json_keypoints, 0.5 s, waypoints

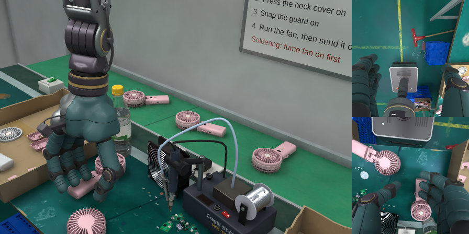R 127 -580 57, -2 14 -99, 99 10 0, 59, tips 0 -45 232, 37 41 235, 0 42 235, -37 40 233. L 743 -122 304, 0 0 -100, 0 -100 0, 202, tips 0 120 232, 37 -117 234, 0 -117 234, -37 -117 234. Camera -464 -213 607, 57 -66 -48, -75 -67 3
{"right": {"points": [129.3, -596.4, 176.2, 88.0, -583.7, 57.5, 166.4, -575.4, 57.2], "thumb": [0.0, -45.4, 232.3], "index": [36.8, 41.4, 234.6], "middle": [0.0, 41.7, 234.6], "ring": [-36.8, 39.9, 233.4]}, "left": {"points": [743.7, -122.4, 423.8, 743.5, -233.1, 303.5, 743.5, -11.4, 304.0], "thumb": [0.0, 119.6, 231.8], "index": [36.8, -116.9, 234.5], "middle": [0.0, -116.9, 234.5], "ring": [-36.8, -116.9, 234.5]}}

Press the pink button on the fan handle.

{"right": {"points": [140.2, -597.6, 183.7, 99.5, -589.3, 64.6, 176.7, -581.1, 64.0], "thumb": [0.0, -45.1, 232.3], "index": [36.9, 41.8, 234.9], "middle": [0.0, 41.4, 234.5], "ring": [-36.9, 42.6, 235.2]}, "left": {"points": [743.5, -121.7, 423.9, 743.4, -232.4, 303.8, 743.4, -10.7, 304.0]}}
